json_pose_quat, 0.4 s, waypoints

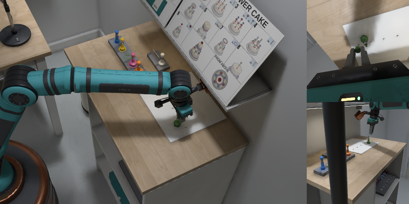R 827 -360 99, 14 0 -99, 4 100 0, 17. Camera 226 -1099 1415, 33 52 -79, 87 -48 4
{"arm": {"position": [0.827, -0.360, 0.099], "rotation": [0.069, 0.021, 0.997, -0.001], "gripper": 0.017}}

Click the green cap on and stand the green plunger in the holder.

{"arm": {"position": [0.835, -0.333, 0.101], "gripper": 0.000}}
